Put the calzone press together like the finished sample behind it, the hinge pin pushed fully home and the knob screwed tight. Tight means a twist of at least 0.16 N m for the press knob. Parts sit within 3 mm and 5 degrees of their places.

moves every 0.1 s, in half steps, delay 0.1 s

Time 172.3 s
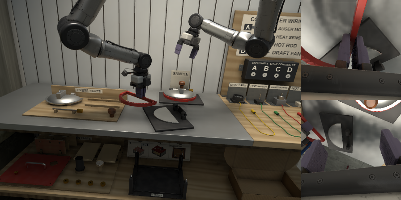C520 R549538530474596496587526542094e626514487 L495585488499600500569500572008e431510446

L612504438500542500500e568538498
L611504440500540500500e573536499
L609504439500540500500e574534500
L604502440500538500500e574530500
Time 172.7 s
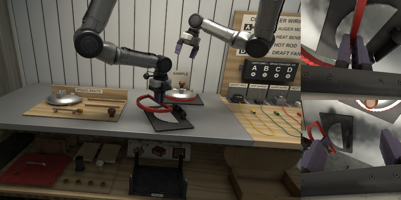C520 R549538530474596496587526542094e626514487 L518586475499600501587500549008e445518445

L585500451500532500500e563524499
L560500465500522500500e547516500
L530500482498512499500
hold
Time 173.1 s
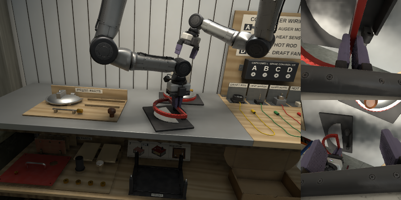C520 R549538530474596496587526541094e626514487 L535587465499600501596500528008e458523445

L500500500500500500500
hold
hold
hold
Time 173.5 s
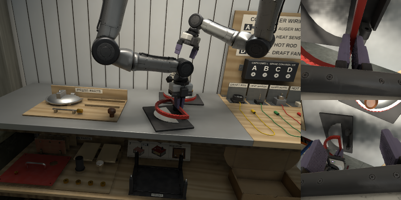C520 R549538530474596496587526542094e626514487 L537587464500600501597500526008e459523445

hold
hold
hold
L499502502
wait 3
L495514521
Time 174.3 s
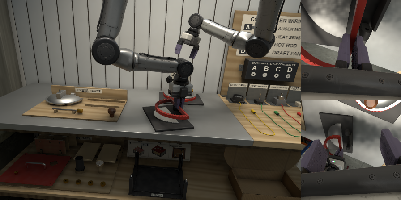C520 R549538530474596496587526542094e626514487 L537587464500600501597500526008e459523445

L486528542500502500500
L483536557
L482538551
L490538535
